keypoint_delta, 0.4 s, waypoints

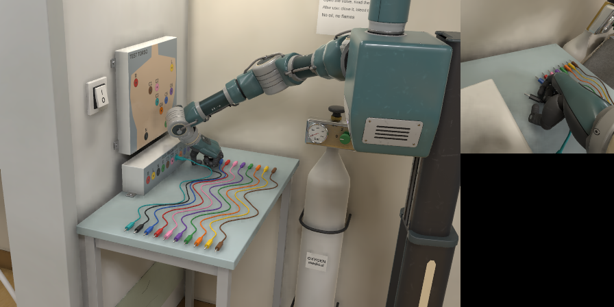R -53 660 1612, -8 94 33, 97 -1 25, 12, tips 17 28 106, 17 66 108, 6 44 74, -10 40 66, -21 39 59. Base. Camera 656, 2 36 93, 100 -4 0

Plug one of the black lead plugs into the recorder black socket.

R500501500509499502491499498t500505500i501491500m500500500r500500500l501500500 B500500500
